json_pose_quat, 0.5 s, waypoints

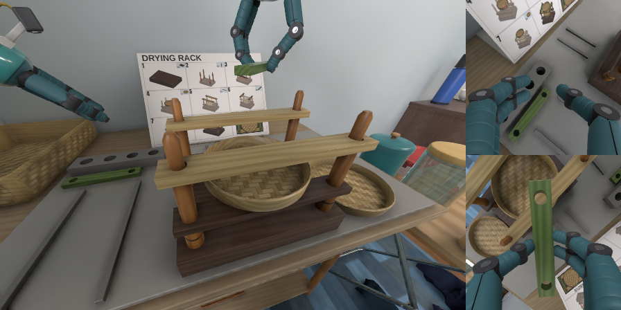R 484 -157 251, -13 12 -98, 68 73 0, 20, tips 0 -18 144, 12 18 146, -12 19 146. L 549 154 169, 35 -53 -77, -82 -57 2, 34, tips 0 26 145, 12 -25 147, -12 -25 147. Base. Head -16 33. Camera 194 -24 264, 81 -23 -55, -27 -96 0
{"right": {"position": [0.484, -0.157, 0.251], "rotation": [0.082, -0.366, -0.926, -0.034], "gripper": 0.020, "thumb": [0.000, -0.018, 0.144], "index": [0.012, 0.018, 0.146], "middle": [-0.012, 0.019, 0.146]}, "left": {"position": [0.549, 0.154, 0.169], "rotation": [0.165, 0.835, -0.434, 0.296], "gripper": 0.034, "thumb": [0.000, 0.026, 0.145], "index": [0.012, -0.025, 0.147], "middle": [-0.012, -0.025, 0.147]}, "base": [0.000, 0.000, 0.000], "head": [-0.272, 0.579]}

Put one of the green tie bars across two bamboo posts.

{"right": {"position": [0.401, -0.203, 0.252], "rotation": [0.093, -0.080, -0.992, -0.007], "gripper": 0.005, "thumb": [0.000, 0.007, 0.132], "index": [0.012, -0.004, 0.137], "middle": [-0.012, -0.003, 0.137]}, "left": {"thumb": [0.000, 0.025, 0.145], "middle": [-0.012, -0.025, 0.146]}}
